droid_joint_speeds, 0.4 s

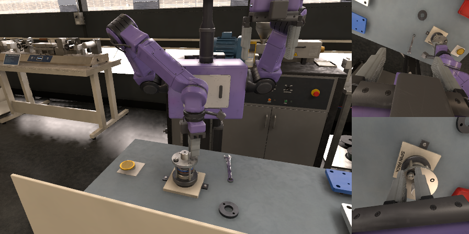R joints 145 14 45 115 -24 -65 155, 401 -52 128, 0 0 -100, 97 26 0, 20. L joints 155 6 40 53 33 -141 83, 490 121 465, 0 0 -100, 0 -100 0, 94. Torso joints 720. Base. Camera 1064 -57 557, -91 -7 -41, -7 100 -2

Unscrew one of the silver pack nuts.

[0.00, 0.01, 0.00, 0.00, 0.00, 0.00, -0.02, 1.00, 0.00, 0.00, 0.00, 0.01, 0.00, 0.00, 0.00, 0.00, 0.000, 0.000, 0.000, 0.000]
